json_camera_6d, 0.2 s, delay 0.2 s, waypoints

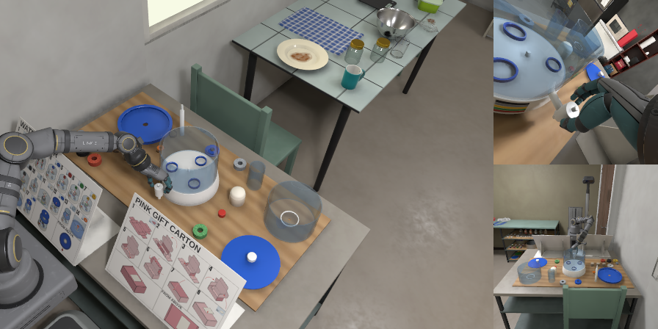R -298 76 1489, -13 64 75, 95 31 -10, 39, tips 13 14 105, 20 65 106, 5 65 106. Base. Camera 1317, 11 -65 -75
{"arm": {"position": [-0.298, 0.076, 1.489], "rotation": [0.297, -0.701, 0.648, 0.947, 0.306, -0.103], "gripper": 0.039, "thumb": [0.013, 0.014, 0.105], "index": [0.020, 0.065, 0.106], "middle": [0.005, 0.065, 0.106]}, "base": [0.000, 0.000, 0.000]}

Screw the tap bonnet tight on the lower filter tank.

{"arm": {"position": [-0.298, 0.077, 1.490], "rotation": [-0.166, -0.759, 0.629, 0.979, -0.050, 0.198], "gripper": 0.040, "thumb": [0.012, 0.013, 0.105], "index": [0.020, 0.065, 0.105], "middle": [0.005, 0.064, 0.106]}, "base": [0.000, 0.000, 0.000]}
